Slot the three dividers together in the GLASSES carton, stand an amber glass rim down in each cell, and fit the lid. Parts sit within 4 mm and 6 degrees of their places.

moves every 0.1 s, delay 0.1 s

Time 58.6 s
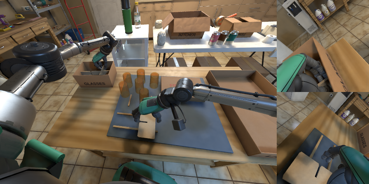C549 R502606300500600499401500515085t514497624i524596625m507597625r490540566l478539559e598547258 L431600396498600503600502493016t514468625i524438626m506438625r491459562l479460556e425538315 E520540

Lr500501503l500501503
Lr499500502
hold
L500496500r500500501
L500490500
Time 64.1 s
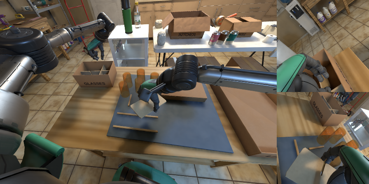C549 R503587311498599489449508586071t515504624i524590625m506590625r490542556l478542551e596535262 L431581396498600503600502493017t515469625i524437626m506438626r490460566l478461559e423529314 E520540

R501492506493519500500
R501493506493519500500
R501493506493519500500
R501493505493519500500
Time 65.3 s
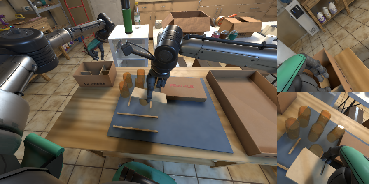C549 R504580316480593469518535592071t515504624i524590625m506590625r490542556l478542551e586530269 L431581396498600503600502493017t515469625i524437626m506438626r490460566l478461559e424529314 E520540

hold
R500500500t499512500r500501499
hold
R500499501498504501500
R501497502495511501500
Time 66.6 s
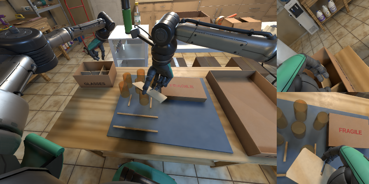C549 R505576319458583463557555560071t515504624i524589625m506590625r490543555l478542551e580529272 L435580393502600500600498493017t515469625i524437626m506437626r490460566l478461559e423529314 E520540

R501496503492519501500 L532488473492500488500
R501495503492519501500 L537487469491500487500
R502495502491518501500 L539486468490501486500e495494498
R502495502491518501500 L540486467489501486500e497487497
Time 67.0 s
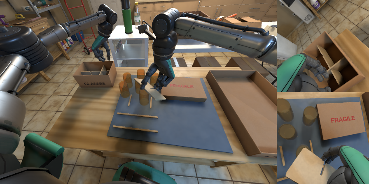C549 R505574321448578466569562536071t515504624i524589625m506590625r490543555l478542551e578530273 L449575381519597489598480494017t515469625i524437626m506437626r490460566l478461559e420527313 E520540

R502496503492519501500 L540486467489500486500e498484497
R501495503492519501500e497498501 L540486467489500485500e499481497
R501496502491518502500e498498501 L540487467489500485500e501482496
R501494502491518502500e498491500 L540485467490501485500e500487497
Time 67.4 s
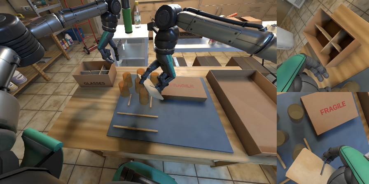C549 R505572322438573472574566510071t515504624i524589625m506590625r490543555l478542551e577529274 L466569367537589475592461498017t515469625i524437626m506437626r490460566l478461559e419520311 E520540

R502496502491518501500e499491500 L540487466490501486500e501496498
R502495503492519501500e499494500 L540487467490500485500e499501501
R501496502492519501500 L540488468489500485500e502503502
R501495502492518501500 L540488469490500486500e503503502
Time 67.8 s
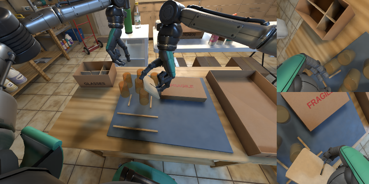C549 R506570323430569481572567482071t515504624i524589625m506590625r490543555l478542551e577527274 L482564353553576464583444504017t515469625i524437626m506437626r490460566l478461559e419519311 E520540

R501496502492517501500 L537491471491501488500e502504501
R501496501493515501500e501493499 L532494474493501490500e502504501
R501498500494512501500e502492499 L524502480495500493500e502505502
R501496502496509501500 L516505488
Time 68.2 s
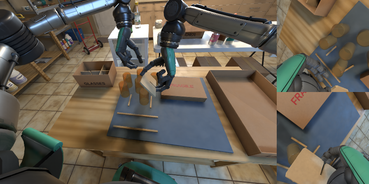C549 R506568324426567489565565461071t515504624i524589625m506590625r490543555l478542551e577525273 L495561343562565456575434509017t515469625i524437626m506437626r490460566l478461559e420520312 E520540

R500499501497505501500 L508507494
R500499500499502500500 L504503497
hold
hold
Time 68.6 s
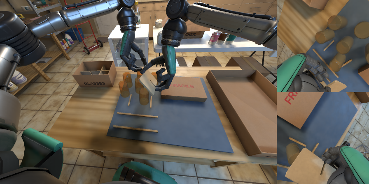C549 R506568324426566491563564456071t515504624i524589625m506590625r490543555l478542551e577525273 L498563341563564456574434510017t515469625i524437626m506437626r490460566l478461559e420521312 E520540

hold
L502502496501500499500
L505505493502500498500
L507507491
L508508492
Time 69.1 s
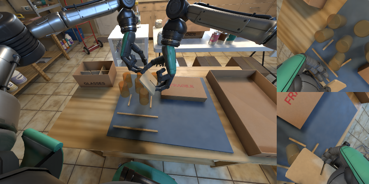C549 R506568324426566491563564456071t515504624i524589625m506590625r490543555l478542551e577525273 L498564340564564457573433509017t515469625i524437626m506437626r490460566l478461559e419521312 E520540

L508508493501500500500
L507507495
L504503497
L502501499
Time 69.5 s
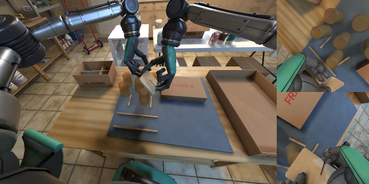C549 R506568324426566491563564456071t515504624i524589625m506590625r490543555l478542551e577525273 L502567337564564458573432508017t515469625i524437626m506437626r490460566l478461559e419522312 E520540

hold
Lt500492500i500507500m500506500
hold
Lt500492499i500508499m500506499
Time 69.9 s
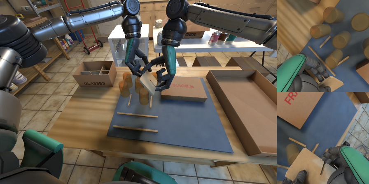C549 R506568324426566491563564456071t515504624i524589625m506590625r490543555l478542551e577525273 L502567337564564458573432508007t515464625i524442626m506441626r490460566l478461559e420523312 E520540

Lt500493499i500508499m500506499
Lt500497499i500502499m500505500
Lm500505500
Lt501492498i499503499m500500499r500500499
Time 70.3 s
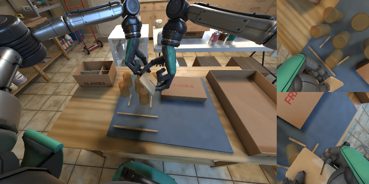C549 R506568324426566491563564456071t515504624i524589625m506590625r490543555l478542551e577525273 L502567337564564458573432508002t514463625i524445626m506446626r490460566l478461559e420522312 E520540

Lt501491497i499504499m500500498r500500497l501499498
hold
Rt500509500i499494500m501496500 Lt501493498m500502499r500500497l501500497
Rt500503500i500498500m500499500 Lr500499497l500500498
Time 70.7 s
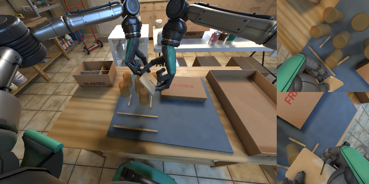C549 R506568324426566491563564456071t515504624i523589625m506590625r490543555l478542551e577525273 L502567337564564458573432508002t515461625i524445626m507444625r490460563l479460557e420522312 E520540

Rt500499500i500501500m500501500
Rt500499500i500502500m500502500
Rt500498500i500502500m500502500 Ll500499499
Rt500498500i500502500m500503500
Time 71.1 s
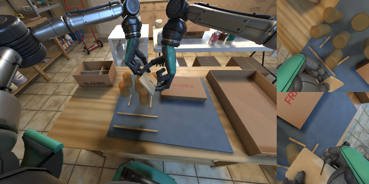C549 R506568324426566491563564456075t515502624i523592625m507592625r490543555l478542551e577525273 L502567337564564458573432508002t515461625i524446626m507444625r490459561l479460556e420522312 E520540

Rt500496500i500505500m500504500r500499501l500499501
Rr500499502l501497503
Rr500499505l501497504
Rr500499504l501499505
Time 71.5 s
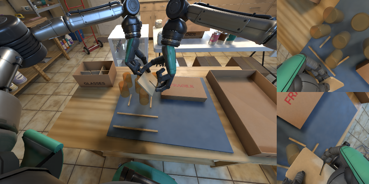C549 R506568324426566491563564456083t515498624i523596625m507596625r490542558l479540553e577525273 L502567337564564458573432508002t515461625i524446626m507444625r490459561l479459555e420522312 E520540

R501499500r500499507l500500504
R505495501l500500502
R511489501i500499500r500499504l500500502
R516484502r500500502
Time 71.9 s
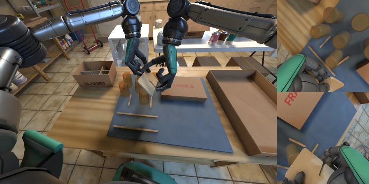C549 R508566325426566491563564456083t515498624i523596625m507596625r490540565l478539557e578524273 L502567337564564458573432508002t515461625i524446626m507444625r490459561l479459555e420523312 E520540

R519482502l500500502e508487494
R517485502e507486494
R513488501e505487495
Rl501500501e502492497
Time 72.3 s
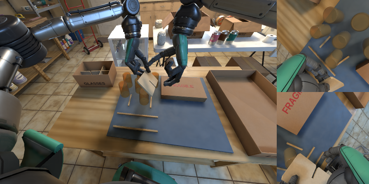C549 R514561325426566491563565456083t515498624i523595625m507596625r490540566l478539559e580521271 L502567337564564458573432508002t515461625i524446626m507444625r490459561l479459555e420522312 E520540

R502497500
hold
hold
hold
R505500499501498500500t500506500i500494500m500495500 L496499502501500501500
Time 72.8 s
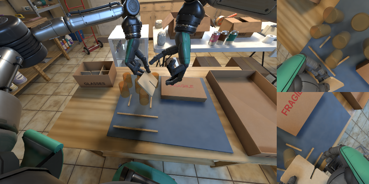C549 R515560326426566491563565456083t515498624i523595625m507596625r490540566l479539560e581519271 L502568337564564458573432508002t515461625i524446626m507444625r490459561l479459555e420523312 E520540

R511500497503494499500t500511500m500489500 L491499505501501502500m499503498r499499499
R519501495505489497500t500506500i500494500 L485499510503502503500
R525501494507485496500t500505500i500494500m500495500 L481499513504502504500
R530502494508483496500t500503500i500497500 L476498516505502506500
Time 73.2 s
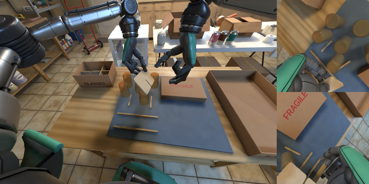C549 R521560324428569487568565466067t515506624i523589625m507586625r490540566l479539560e583519269 L498568340561567458575434505002t514461625i524446626m506444625r490458560l478459555e419522312 E520540

R532501493509482496500t500508500i500496500m500498499r500500498l500500498 L472498519505503507500
R533502492509482496500t500501500i500499500m500499500r499500500l500499500 L469498521506503507500
R532502492509481496500t501500500i500498500r500500501l500500501 L468499521507503507500
R532502492509481496500t500498500r500500501l500500501 L468499521507503507500e492493495
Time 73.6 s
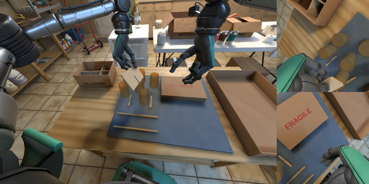C549 R534561321436574479577564493059t515511624i523585625m507584625r490540565l479539559e591518264 L486567348554575462581441497002t514461625i524446626m506444625r490458560l478459555e417521311 E520540

R531501492509481495500 L468499521507503507500
R532501492509482495500e520495479 L468498521507503508500
R531501493509482496500 L468498521507503508500
R532501492509481496500 L468498521506503508500
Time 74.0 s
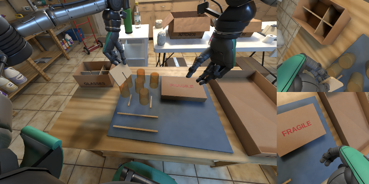C549 R549562318449582473578557525060t515509624i523584625m507585625r490540566l479539560e602517254 L471567358543584468586451487002t514461625i524446626m506444625r490458560l478459555e413519309 E520540

R531503492509481496500 L468500521506503507500
R532502492509482495500 L468499521507503507500
R531502492509482496500 L468499521507503507500
R531501491509481496500 L468499521507503508500
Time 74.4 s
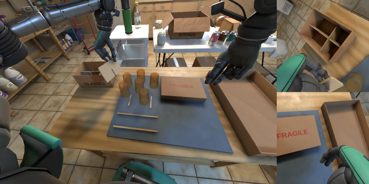C549 R562564314461588472572547551060t515509624i523584625m507585625r490540566l479539560e610519243 L458567367533591474590461480002t514461625i524446626m506444625r490458560l478459555e411519308 E520540

R531502491509481496500 L468499521507503508500
R532502491509482495500 L469499521507503508500
R532502491509482495500 L469499521507503507500e496497498
R532501491509481496500e513505465 L468499521507503507500e497497497
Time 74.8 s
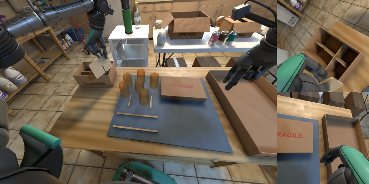C549 R576565311474593476558535573060t515509624i523584625m507585625r490540566l479539560e617522231 L445567376523596481592473473002t514461625i524446626m506444625r490458560l478459555e410519307 E520540

R532502491509481496500 L468499520507503507500e495498497
R531501491509482496500 L468499520507503508500
R531502491509482496500 L468499521507503508500
R532502491509481496500 L469499521507503507500
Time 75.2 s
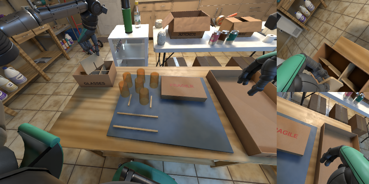C549 R589565307485597482538522590060t515509624i523584625m507585625r490540566l479539560e620525216 L431567385512599489593485467002t514461625i524446626m506444625r490458560l478459555e408518306 E520540

R532502491509481496500 L470500520506503507500
R532502491509482496500 L472500518506503506500
R531502491509482496500 L476501516506503506500
R528502491508484496500 L481504512505502505500
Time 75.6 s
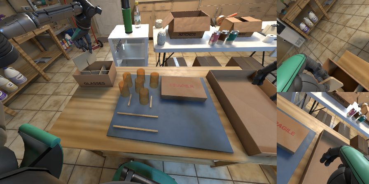C549 R602566304494600492514509599060t515509624i523584625m507585625r490540566l479539560e621529202 L420567393504600497592495462002t514461625i524446626m506444625r490458560l478459555e407519306 E520540

R524502492507486497500 L486507508503501503500
R519501495505489497500 L492508504
R513501497503492498500 L497508502501500501500e500500500
R507501498502496499500 Le500498499
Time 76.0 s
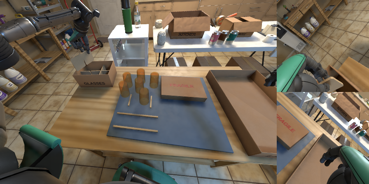C549 R610567302499600499498501600060t515509624i523584625m507585625r490540566l479539560e621531195 L416570395501600500592499461002t514461625i524446626m506444625r490458560l478459555e406521306 E520540

L501502500
hold
hold
hold
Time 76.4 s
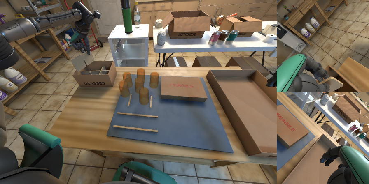C549 R611567302499600500497500600060t515509624i523584625m507585625r490540566l479539560e620531194 L416571395500600500592500461002t514461625i524446626m506444625r490458560l478459555e407520305 E520540

L501501499501497500500
L502504499502495500500
L502510500502495500500
L501515500502496500500
L499515500501494500500
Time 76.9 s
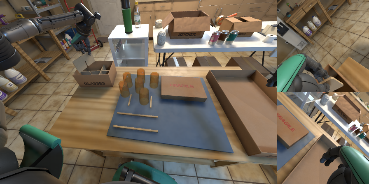C549 R611567302499600500497500600060t515509624i523584625m507585625r490540566l479539560e620531195 L416573395500600502594500466002t514461625i524446626m506444625r490458560l478459555e407521306 E520540

L497512500501491500500
R500499500 L495507501500487500500
L494504501500484500500
L494502502500483500500
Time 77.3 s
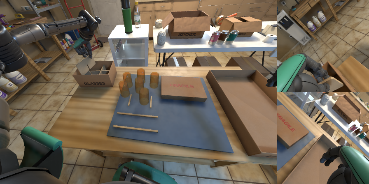C549 R611567302500600500497500600060t515509624i523584625m507585625r490540566l479539560e621531195 L415578395500600503598501480002t514461625i524446626m506444625r490458560l478459555e412523309 E520540

L495502501500485500500
L496501501500489500500
L497501500500492500500
hold
